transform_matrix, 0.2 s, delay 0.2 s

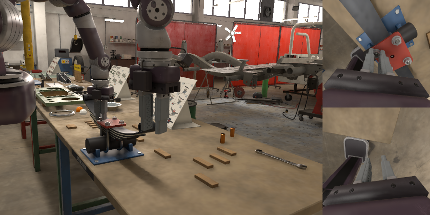R 343 -302 270, 1 1 -100, 35 -94 0, 28. L 437 289 151, 0 0 -100, 70 -72 0, 16. Base. Camera 60 -788 425, 51 83 -20, 85 -52 2
right matrix: 0.936 0.352 0.010 0.343 0.352 -0.936 0.006 -0.302 0.011 -0.002 -1.000 0.270; gripper: 0.028
left matrix: 0.716 0.699 -0.004 0.437 0.699 -0.716 0.000 0.289 -0.002 -0.003 -1.000 0.151; gripper: 0.016
base: 0.000 0.000 0.000

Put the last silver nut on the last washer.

right matrix: 0.936 0.352 0.010 0.343 0.352 -0.936 0.006 -0.302 0.012 -0.002 -1.000 0.270
left matrix: 0.714 0.700 -0.004 0.438 0.700 -0.714 0.001 0.288 -0.003 -0.004 -1.000 0.151; gripper: 0.031
